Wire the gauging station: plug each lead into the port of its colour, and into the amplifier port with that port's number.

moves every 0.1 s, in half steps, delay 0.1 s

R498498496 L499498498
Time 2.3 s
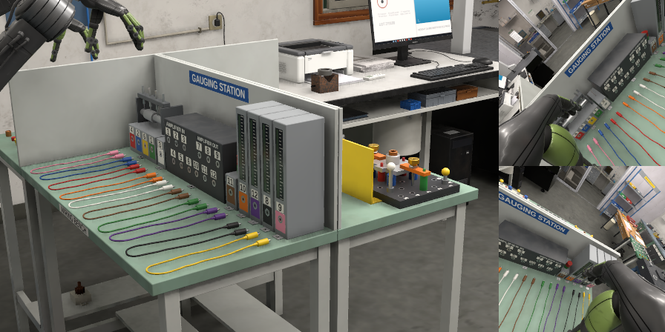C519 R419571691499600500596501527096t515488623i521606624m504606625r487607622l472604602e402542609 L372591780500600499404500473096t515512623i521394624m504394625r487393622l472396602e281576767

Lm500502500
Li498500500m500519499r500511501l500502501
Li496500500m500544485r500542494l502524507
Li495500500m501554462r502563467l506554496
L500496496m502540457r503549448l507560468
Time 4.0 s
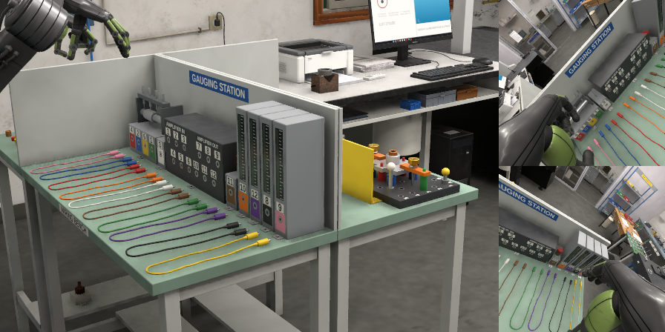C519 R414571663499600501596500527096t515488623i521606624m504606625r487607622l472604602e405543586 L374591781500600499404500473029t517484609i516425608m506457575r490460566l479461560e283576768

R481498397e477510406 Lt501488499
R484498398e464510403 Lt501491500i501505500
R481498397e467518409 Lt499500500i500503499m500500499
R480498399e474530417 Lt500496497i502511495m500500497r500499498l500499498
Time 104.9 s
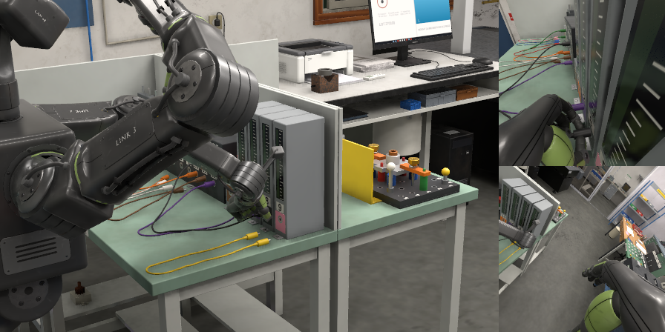C519 R479571548499600500585501553096t515488623i521606624m504606625r487607622l472604602e489552472 L504673664544583535564498423001t514465605i518442608m507455564r490458556l478458551e433605646

L497494499t503504501i499495500r500501505l500501504
L485482492t502504502i499495501r500501504
L467470488498496501500i499498500m499500502r500500504l500500502
L447460508498490501500t500501500
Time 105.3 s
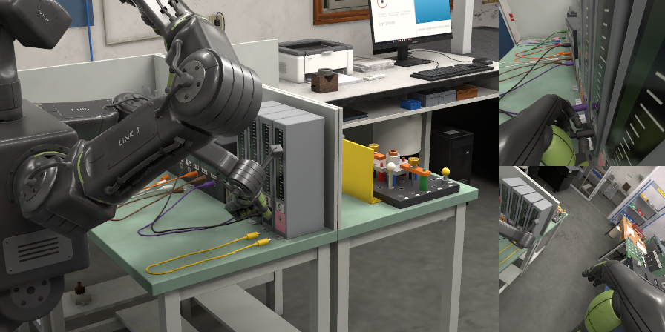C519 R480571548499600500585501553096t515488623i521606624m504606625r487607622l472604602e489552472 L502670663544583535564498423008t518469607i518437608m507456574r490460563l478460557e432604648

L434460533498488501500t500500499i500501500m500500501r500500502l501500502
L430464556498486501500r500500502
L430468569498486501500r500500501
L430470574499486503500l500501501
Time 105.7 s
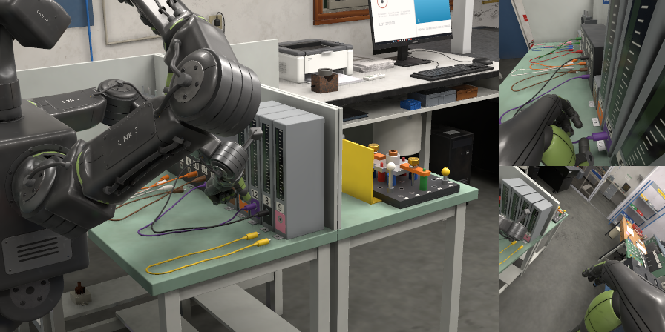C519 R479571548499600500585501553096t515488623i521606624m504606625r487607622l472604602e489552471 L489662671540583538571498429008t518469606i518437608m506457574r490460566l479460559e423598657

L430470574499486503500
L431470571499484503500
L434472567498486501500
L447478553498490501500
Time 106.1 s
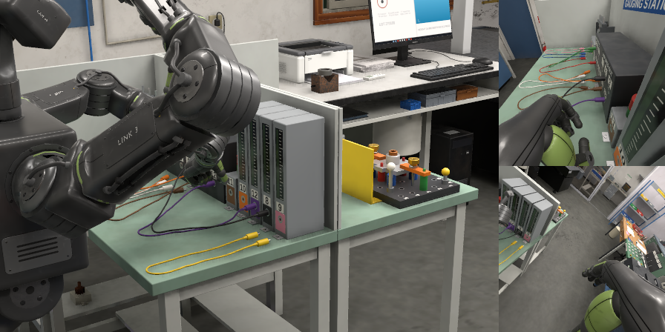C519 R479571548499600500585501553096t515488623i521606624m504606625r487607622l472604602e489552471 L474656687535584541578499437008t518469606i518437608m506457574r490460566l478461560e410593665

L464484535498492501500
L482490517
hold
hold
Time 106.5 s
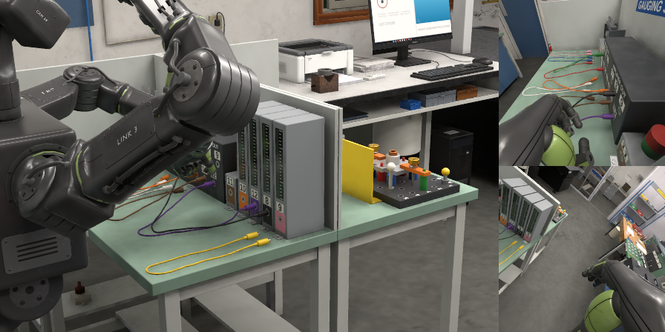C519 R479571548499600500585501553096t515488623i521606624m504606625r487607622l472604602e489552471 L467654694533585542581498441008t518469606i518437608m506457574r490460566l478461560e402591669

hold
B500502500
B500510500
B501524501
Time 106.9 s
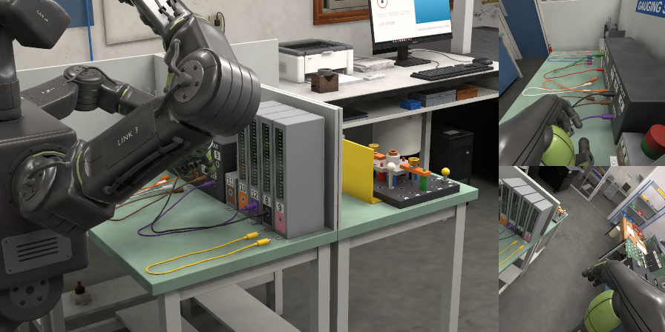C519 R479571548499600500585501553096t515488623i521606624m504606625r487607622l472604602e489552472 L467654694532585542581498441008t518469606i518437608m506457574r490460566l478461560e402591669

L496500505500500500500 B501538501
B501545502
B501545502
L497498499 B501537502
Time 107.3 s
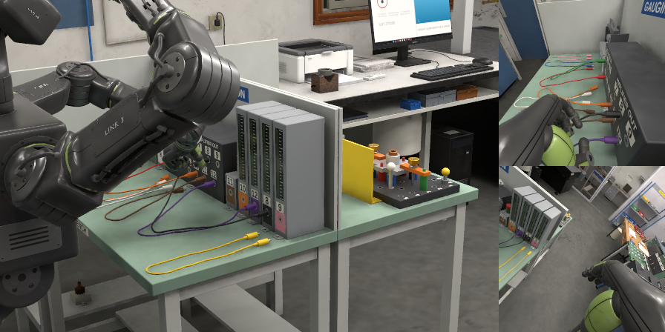C519 R470571564499600500585501553096t515488623i521606624m504606625r487607622l472604602e482551485 L458654710532585542581498441008t518469606i518437608m506457574r490460566l478461560e394591681

B500524501
hold
hold
hold
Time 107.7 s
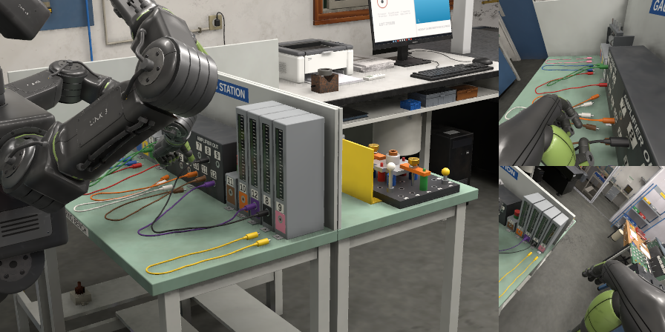C519 R466571571499600500585501553096t515488623i521606624m504606625r487607622l472604602e476553493 L453654717532585542581498441008t518469606i518437608m506457574r490460566l478461560e389591691

hold
hold
hold
hold
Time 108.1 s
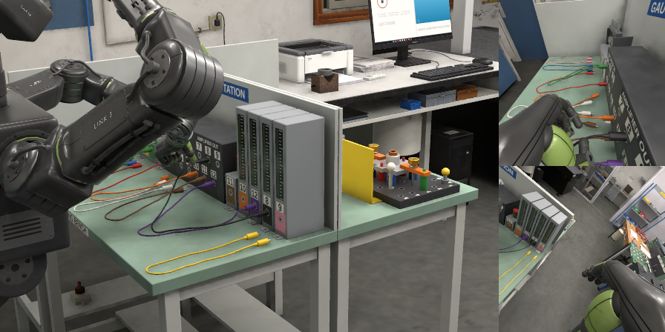C519 R467571570499600500585501553096t515488623i521606624m504606625r487607622l472604602e477552493 L454654716532585542581499441008t518469606i518437608m506457574r490460566l478461560e389591690

hold
hold
L483496523500498500500
L465500553500494500500
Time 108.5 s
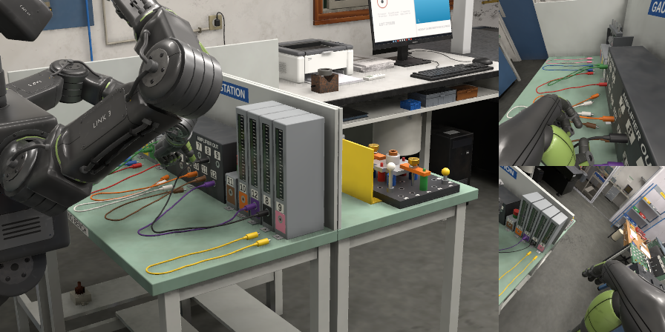C519 R466571570499600500585501553096t515488623i521606624m504606625r487607622l472604602e477552494 L454654716532585542581499441008t518469606i518437608m506457574r490460566l478461560e388591690

L449508575498492501500
L444520582498490501500
L444532582501490502500
L446540581501490502500
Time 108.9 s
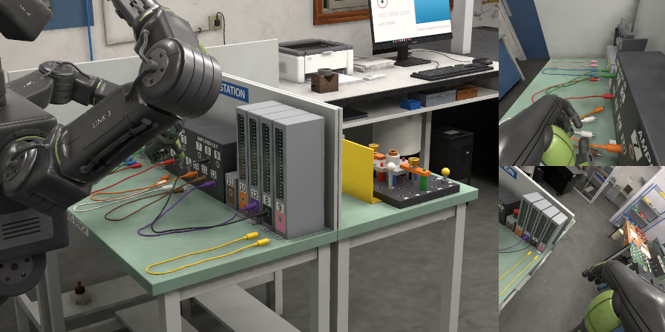C519 R466571570499600500585501553096t515488623i521606624m504606625r487607622l472604602e477552494 L443657733529585544585499447008t518469606i518437608m506457574r490460566l478461560e381593693

L448546577499490503500
L453548573498490501500
L463548554500492500500
L475544534
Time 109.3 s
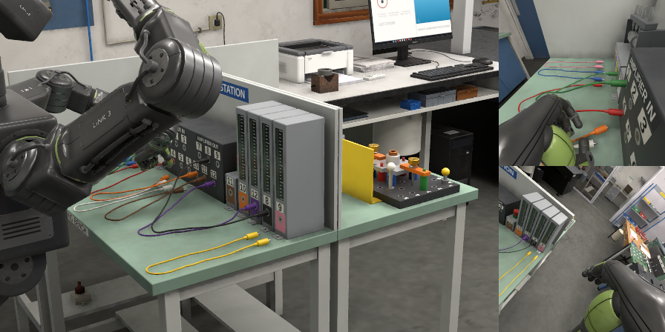C519 R466571570499600500585501553096t515488623i521606624m504606625r487607622l472604602e477552494 L432668750524586545589499454008t518469606i518437608m506457574r490460566l478461560e377598694

L489526513501498502500
L496506502
hold
hold
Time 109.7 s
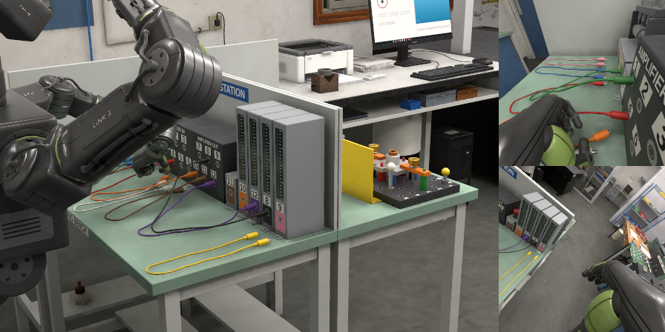C519 R466571570499600500585501553096t515488623i521606624m504606625r487607622l472604602e477552494 L430673753523586545589500455008t518469606i518437608m506457574r490460566l478461560e378602694

hold
hold
hold
L501496497
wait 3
L508508514506500506500
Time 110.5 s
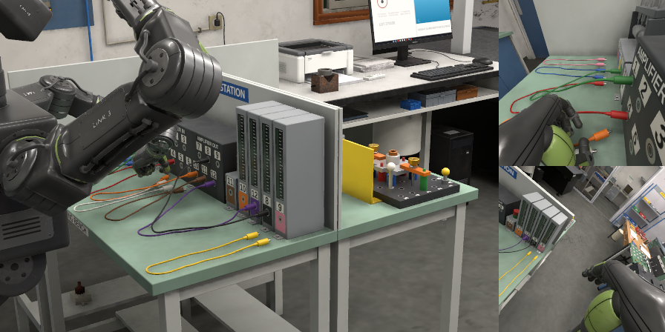C519 R466571570499600500585501553096t515488623i521606624m504606625r487607622l472604602e477552494 L430673753523586545589500455008t518469606i518437608m506457574r490460566l478461560e378602694

L514518531509498513500
L516524530508498514500
L510524519505500509500
L505524509
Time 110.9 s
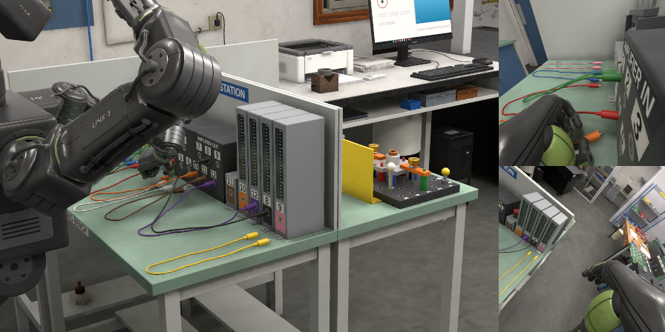C519 R466571570499600500585501553096t515488623i521606624m504606625r487607622l472604602e477552494 L433677758516586549589508456008t518469606i518437608m506457574r490460566l478461560e387606690

L499522503503500501500
hold
L499502498
hold
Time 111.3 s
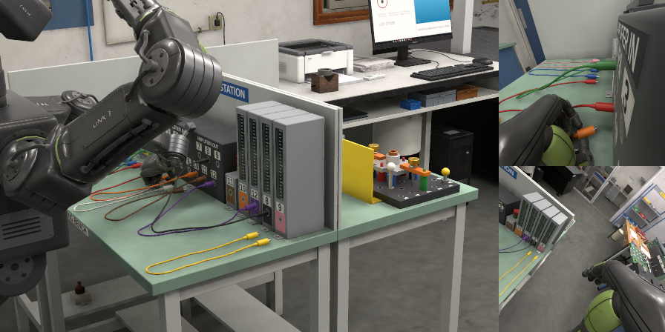C519 R466571570499600500585501553096t515488623i521606624m504606625r487607622l472604602e477552494 L433682759515585550589511456008t518469606i518437608m506457574r490460566l478461560e391610688

L499498498
hold
Li500501500
hold
L498498501
hold
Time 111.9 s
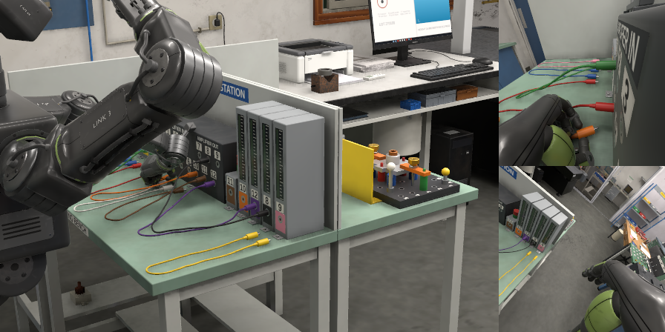C519 R466571570499600500585501553096t515488623i521606624m504606625r487607622l472604602e477552494 L433682759515585550589511456007t518469606i518437608m506457574r490460566l478461560e391610688

L499498498
hold
hold
L499498498t500495500i501505500
L499500498
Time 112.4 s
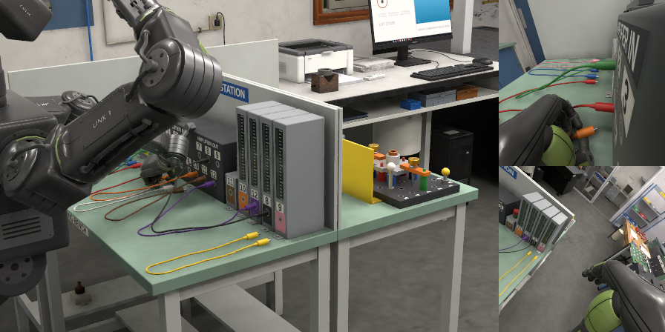C519 R466571570499600500585501553096t515488623i521606624m504606625r487607622l472604602e477552494 L433682760515585550589511456007t518469606i518438608m506457574r490460566l478461560e391611688

Li501505500
L498498496t500500499i500502498
L493492495t500495497i501507496m500500497r500500498l501500498
L484486488500502500500t501489494i502512493r500500497
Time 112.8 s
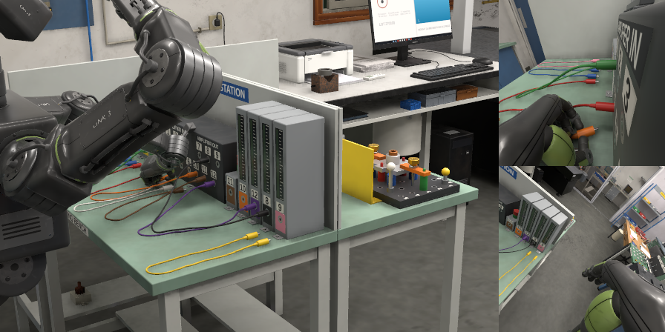C519 R466571570499600500585501553096t515488623i521606624m504606625r487607622l472604602e477552494 L433682759515585550589511456002t518466606i519441608m506457575r490460566l478461560e391611688

L472480477500504500500t501487494i502512494m500500497r500500497l501499497
L463472465499506498500i502513493m500500497r500500497
L465454464497508499500t501488494i502512493m500500497r500500497l501500498
L476436463497510499500t501487493i501513492m500500497r500500497l500500498
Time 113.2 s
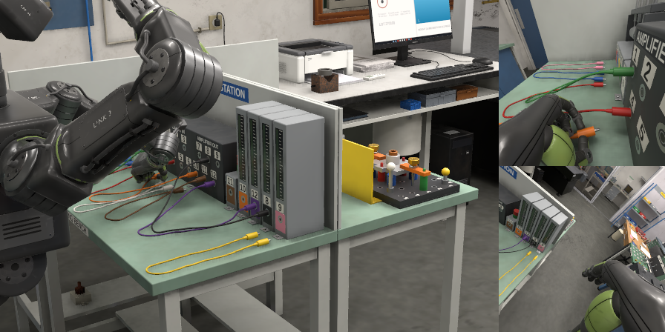C519 R466571570499600500585501553096t515488623i521606624m504606625r487607622l472604602e477552494 L427677754517585549587510453002t517466607i524443608m506456570r490460562l479460556e381605692

L492438443497510499500i495511493m500500497r500500497l500500498
L502450419497510499500i497512492m500500497l500500498e464464508
L506458406497512499500i500513492m500500497r500499497l500499498e474470503
L506460401497512499500
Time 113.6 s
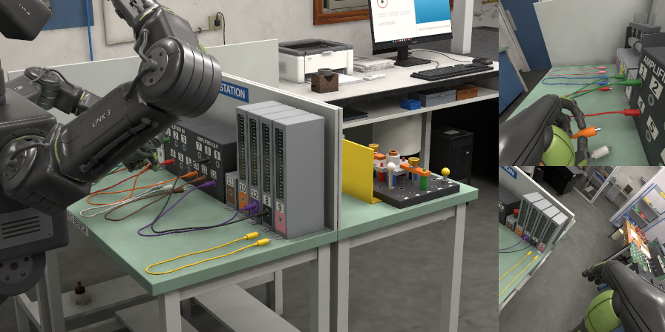C519 R466571570499600500585501553096t515488623i521606624m504606625r487607622l472604602e477552494 L426665741522586546583509445001t517465607i521442609m507456566r490460559l479460554e370596695

L508466400497512499500m500499498r500499498l500499498
L513468402498512496500
L526476404496512497500
L539486407497512499500t501487493m500499499r500499499l500499499
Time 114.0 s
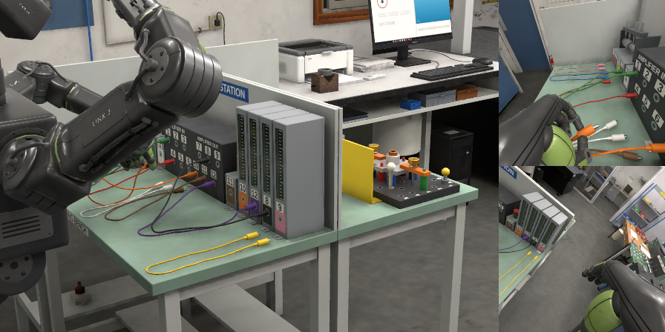C519 R466571570499600500585501553096t515488623i521606624m504606625r487607622l472604602e477552494 L428658720527586543578506438002t517465606i518443608m507455564r490459557l478459552e366592696

L549494410497512499500e562494489
L554498410497512499500t501489494i503512493r499499499
L555498412497512499500t500493496i502508495m500500499r499499499
L554498414497512499500t500495497i498506496e577484475
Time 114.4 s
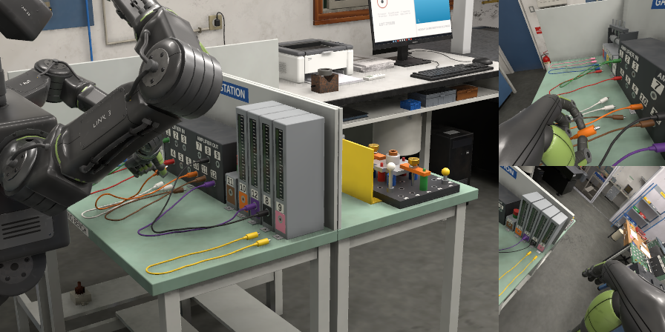C519 R467571570499600500585501553096t515488623i521606624m504606625r487607622l472604602e477552494 L439657700531587539572505431002t516465606i524443608m506455563r490458556l478458551e378591694

L555498416497512499500i495505497e582470467
L559500419498512496500t501494497i499507496e585472459
L571512437498512496500i501507496
L581524461497512499500
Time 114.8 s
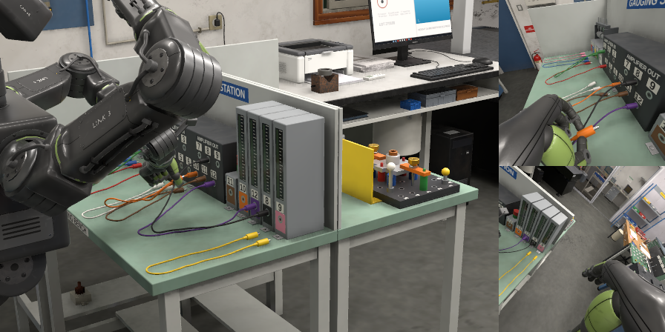C519 R466571570499600500585501553096t515488623i521606624m504606625r487607622l472604602e477552494 L450657684535587535566503425002t516466606i518442608m507455562r490457555l478458551e395587687

L586534486497514499500
L586538504496514497500t501493497i502509495
L580538514499512498500t501491496i502510494
L573536518499510498500t501490495i502511493
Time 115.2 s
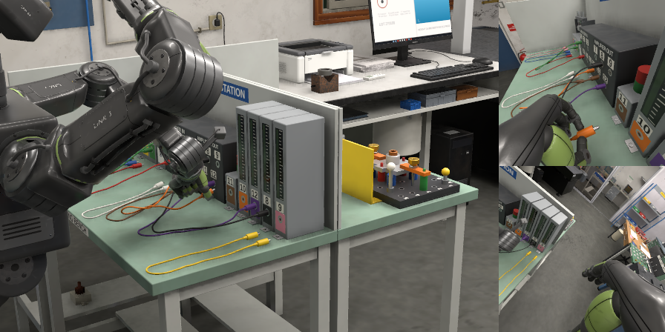C519 R467571570499600500585501553096t515488623i521606624m504606625r487607622l472604602e477552494 L471665680539587529559501419002t516466606i519443608m507455562r490457555l478458551e408592679

Re500500500 L556530520499510498500t501488494i502512492e520534482
L540522519499508498500t502487493i503513491
L519512515
L504502507t502489495i500511493
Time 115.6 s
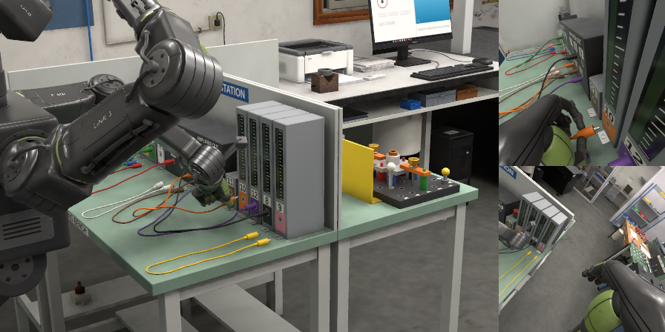C519 R467571570499600500585501553096t515488623i521606624m504606625r487607622l472604602e477552494 L483672683541587527554500416002t515465606i520443608m507455562r490457555l478458551e414598674

Lt501494497i501508495
Lt501495498i501507496
hold
hold
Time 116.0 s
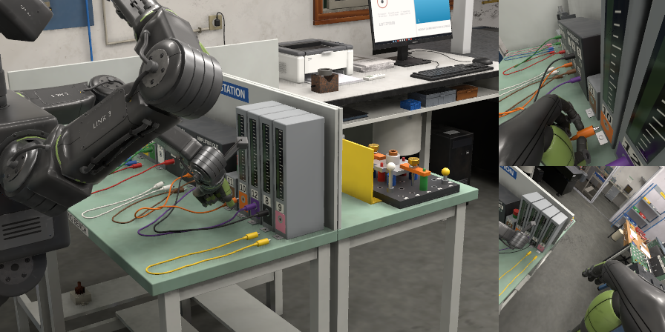C519 R466571570499600500585501553096t515488623i521606624m504606625r487607622l472604602e477552494 L483672683541587527554500416002t515466606i519443608m507455562r490457555l478458551e414599674

hold
hold
L498500501
hold
hold
